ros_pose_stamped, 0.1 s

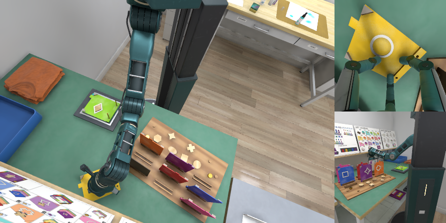R 337 483 17, 0 1 -100, -98 -20 0, 49, tips 0 -33 153, 28 16 152, -28 16 152. Base. Camera 215 558 863, -25 -39 -89, -95 26 15
pose: {position: {x: 0.3368, y: 0.4825, z: 0.0173}, orientation: {x: -0.773, y: 0.634, z: 0.002, w: 0.002}}
gripper: {position: 0.0493}
thumb: {thumb_x: 0.0000, thumb_y: -0.0333, thumb_z: 0.1526}
index: {index_x: 0.0284, index_y: 0.0164, index_z: 0.1522}
middle: {middle_x: -0.0283, middle_y: 0.0163, middle_z: 0.1525}
base: {forward: 0.0000, left: 0.0000, turn_left: 0.000}

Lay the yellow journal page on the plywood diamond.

pose: {position: {x: 0.3586, y: 0.4542, z: 0.0131}, orientation: {x: -0.716, y: 0.698, z: -0.001, w: 0.000}}
gripper: {position: 0.0503}
thumb: {thumb_x: 0.0000, thumb_y: -0.0337, thumb_z: 0.1526}
index: {index_x: 0.0298, index_y: 0.0173, index_z: 0.1527}
middle: {middle_x: -0.0282, middle_y: 0.0169, middle_z: 0.1528}
base: {forward: 0.0002, left: 0.0000, turn_left: 0.000}
